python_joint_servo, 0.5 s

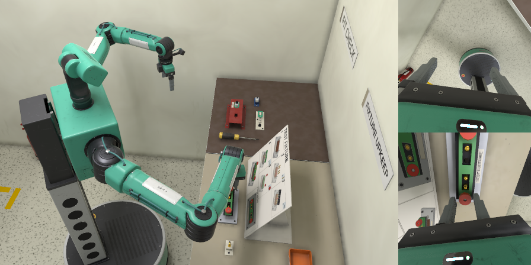R joints 82 59 -94 108 -97 81 -23, 543 -320 65, -1 0 -100, -95 30 1, 35. L joints 95 62 -85 120 97 -97 59, 485 291 229, 0 0 -100, 0 -100 0, 110. Torso joints 628. Base. Camera 41 -1209 1437, 26 65 -71, 92 -39 -2
right.servo_j([1.427, 1.035, -1.634, 1.886, -1.697, 1.422, -0.403])
right.gripper.move(0.035)
left.servo_j([1.664, 1.084, -1.477, 2.100, 1.697, -1.700, 1.026])
left.gripper.move(0.110)
torso.move(0.628)
base.move(0.000, 0.000, 0.000)

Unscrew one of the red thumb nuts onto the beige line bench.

right.servo_j([1.411, 1.041, -1.605, 1.890, -1.695, 1.432, 0.814])
left.servo_j([1.668, 1.083, -1.474, 2.098, 1.702, -1.704, 1.026])
torso.move(0.624)
